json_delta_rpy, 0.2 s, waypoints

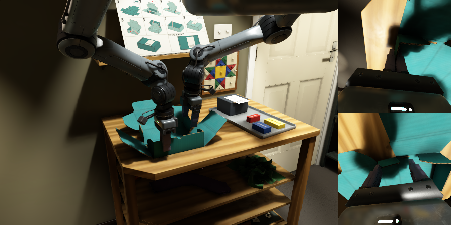R 469 -85 875, 19 0 -98, -98 2 -19, 75. L 347 79 840, -1 0 -100, 100 -2 -1, 7. Base. Camera -427 384 1308, 86 -36 -37, -40 -92 -3

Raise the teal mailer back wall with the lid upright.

{"right": {"position": {"x": -19.0, "y": -0.2, "z": 4.2}, "rotation": {"roll": 0.4, "pitch": 10.3, "yaw": 0.5}, "grip": 0.78}, "left": {"position": {"x": -1.8, "y": -0.2, "z": -4.9}, "rotation": {"roll": 0.1, "pitch": 0.1, "yaw": 0.5}, "grip": 0.00}, "base": {"forward": -0.1, "left": 0.1, "turn_left": 0.0}}
